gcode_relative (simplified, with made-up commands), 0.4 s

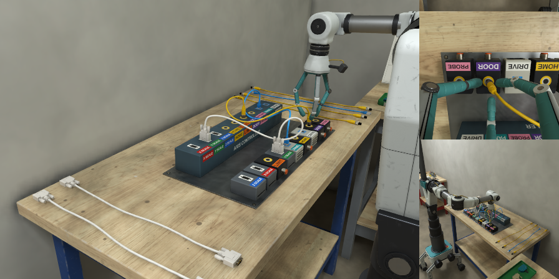R 388 -563 87, 1 1 -100, 49 87 1, 30, tips 0 -21 199, 16 10 201, -18 15 200. Base. Camera -21 609 532, 53 -74 -41, -82 -58 0

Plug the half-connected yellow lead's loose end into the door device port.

G91 G1 X2.0 Y1.0 Z6.5 A0.1 B0.1 C0.0 S33.8
M100 (index) -11.8 -10.0 -5.8
M100 (middle) 1.5 -5.5 0.1
M100 (base) 0.2 -0.4 0.0
